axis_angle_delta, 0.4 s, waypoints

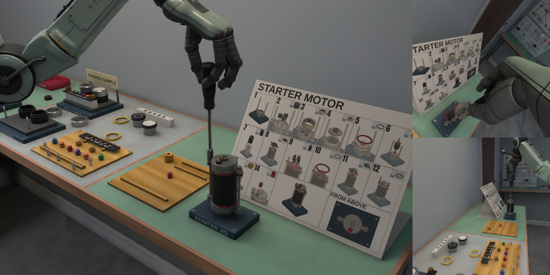R 674 144 324, 0 0 -100, 96 -26 0, 33, tips 27 40 149, 28 94 154, 5 90 150, -16 64 143. Base. Camera 764 -689 580, -10 90 -42, 99 11 -1

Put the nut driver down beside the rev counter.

gripper: 3.2; thumb: -0.4 0.3 0.0; index: 0.0 0.1 -0.1; middle: 0.0 -0.3 0.0; ring: 0.0 0.0 0.0
base: 0.0 0.0 0.0
